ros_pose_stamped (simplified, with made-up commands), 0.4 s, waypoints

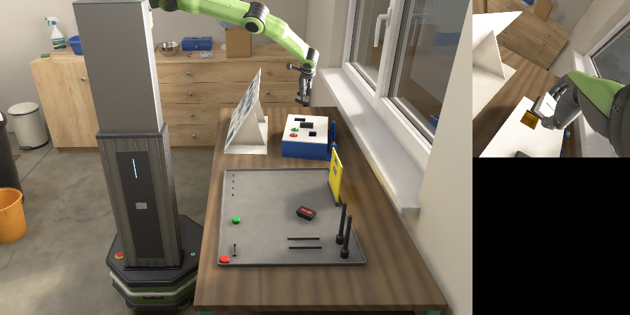R 163 -717 205, 0 2 -100, 98 -17 0, 45, tips 15 17 124, 24 77 125, 7 76 125, -10 42 56. Base. Camera -1495 -432 825, 87 1 -49, 0 -100 -2
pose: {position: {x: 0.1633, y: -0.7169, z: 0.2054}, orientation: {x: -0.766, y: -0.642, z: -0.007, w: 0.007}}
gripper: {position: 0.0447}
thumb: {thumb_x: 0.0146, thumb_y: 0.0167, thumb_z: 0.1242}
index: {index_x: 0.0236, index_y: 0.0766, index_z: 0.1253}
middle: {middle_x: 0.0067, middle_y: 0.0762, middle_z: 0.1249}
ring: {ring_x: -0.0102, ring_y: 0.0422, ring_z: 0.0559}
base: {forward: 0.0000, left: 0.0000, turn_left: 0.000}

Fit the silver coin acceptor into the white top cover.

pose: {position: {x: 0.1635, y: -0.7167, z: 0.1539}, orientation: {x: -0.764, y: -0.636, z: 0.079, w: -0.078}}
gripper: {position: 0.0305}
thumb: {thumb_x: 0.0159, thumb_y: 0.0380, thumb_z: 0.1200}
index: {index_x: 0.0226, index_y: 0.0661, index_z: 0.1235}
middle: {middle_x: 0.0063, middle_y: 0.0650, middle_z: 0.1219}
ring: {ring_x: -0.0102, ring_y: 0.0423, ring_z: 0.0559}
